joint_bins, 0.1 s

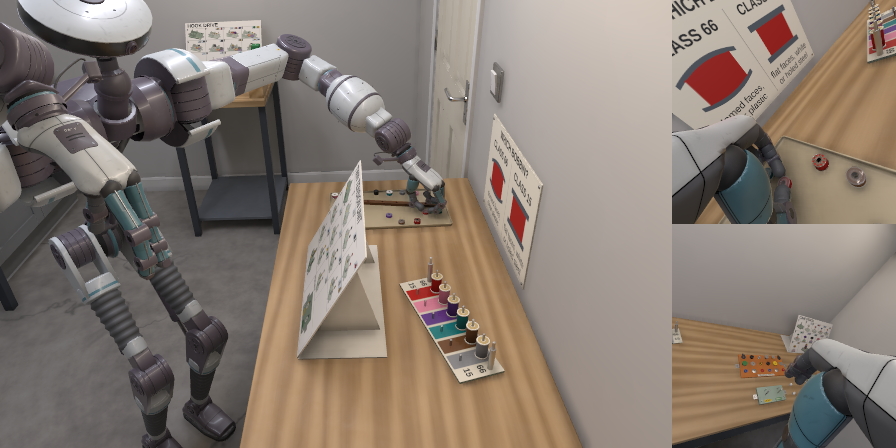R joints 113 60 -44 119 -104 105 -131, 636 -292 1270, 0 0 -100, 100 0 0, 119, tips 21 -14 152, 30 130 154, 6 130 155. L joints 123 104 -118 108 63 -29 26, 535 668 810, 6 1 -100, -99 -12 -6, 3, tips 24 -41 133, 27 -75 135, 8 -54 93. Torso joints 418. Base. Camera 1231 -547 1643, -56 64 -53, 77 64 -4

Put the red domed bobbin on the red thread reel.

128 128 128 128 128 128 128 255 128 128 128 128 128 128 128 128 128 128 128 128 128 128 128 128 3 128 126 127 128 129 127 128 128 125 128 128 128 128
